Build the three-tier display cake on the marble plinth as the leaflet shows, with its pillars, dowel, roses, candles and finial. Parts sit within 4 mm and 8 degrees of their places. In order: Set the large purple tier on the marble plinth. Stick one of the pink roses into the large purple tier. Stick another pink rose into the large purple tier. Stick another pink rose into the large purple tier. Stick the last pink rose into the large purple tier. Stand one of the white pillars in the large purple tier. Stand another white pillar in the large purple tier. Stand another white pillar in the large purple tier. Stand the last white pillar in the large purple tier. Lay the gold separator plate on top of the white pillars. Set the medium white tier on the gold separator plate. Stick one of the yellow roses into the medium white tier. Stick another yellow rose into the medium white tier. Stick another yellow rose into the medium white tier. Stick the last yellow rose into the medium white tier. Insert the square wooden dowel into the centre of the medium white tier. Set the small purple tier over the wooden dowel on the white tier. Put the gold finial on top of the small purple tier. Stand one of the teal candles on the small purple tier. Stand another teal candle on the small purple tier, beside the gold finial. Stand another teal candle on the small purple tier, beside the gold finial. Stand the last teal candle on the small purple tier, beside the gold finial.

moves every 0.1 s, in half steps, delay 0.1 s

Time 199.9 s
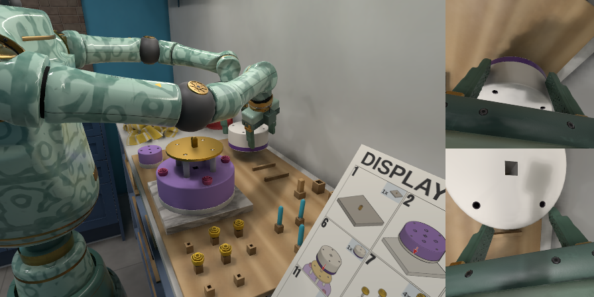C523 R528583459511594534576470558080e484535379 L510582484513598484579500561081e434520516

R459440454 L474436441
R458444452 L472440436
R456448450 L471442434
R454450447 L469444432
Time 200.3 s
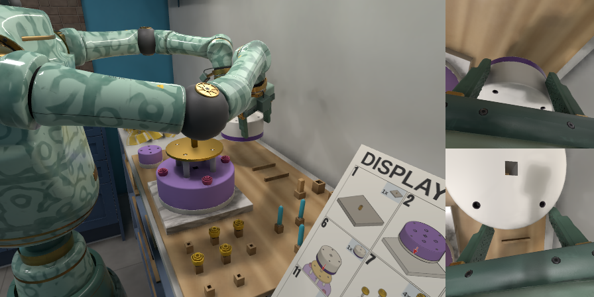C523 R522570448512593534576470557080e489532364 L504570473513598484579499561081e433513518

R455452445501498504500 L467448431
R453456443 L468452429
R453458443 L468454427
R453460441 L466456427496502497500
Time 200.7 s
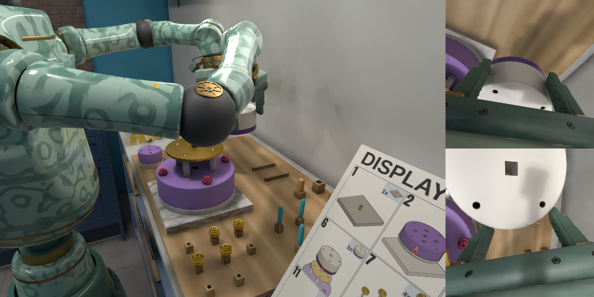C523 R514560435512593534576469557080e491529349 L496560460513598484579499561081e434507516

R451464441 L466458425
R452468439 L464462425
R452470437 L465466423
R450472437 L465470423
